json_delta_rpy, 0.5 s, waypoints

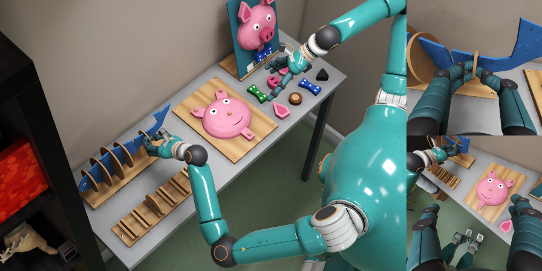R 430 -154 285, 53 40 -75, 37 -90 -22, 126, tips 0 -75 146, 12 74 147, -12 74 147. L 730 123 115, 85 -21 -49, -24 -97 0, 0, tips 0 8 144, 12 -7 146, -12 -8 146. Base. Camera 77 1021 1778, 25 -50 -83, -89 -46 0

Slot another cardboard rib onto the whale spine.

{"right": {"position": {"x": -0.1, "y": 0.0, "z": -0.1}}, "left": {"position": {"x": -0.6, "y": 0.0, "z": -2.0}, "rotation": {"roll": 0.1, "pitch": 0.3, "yaw": 0.0}, "thumb": {"thumb_x": 0.0, "thumb_y": -22.9, "thumb_z": -13.9}, "index": {"index_x": 0.0, "index_y": 20.0, "index_z": -10.9}, "middle": {"middle_x": 0.0, "middle_y": 18.5, "middle_z": -9.5}}, "base": {"forward": 0.0, "left": 0.2, "turn_left": 0.0}}
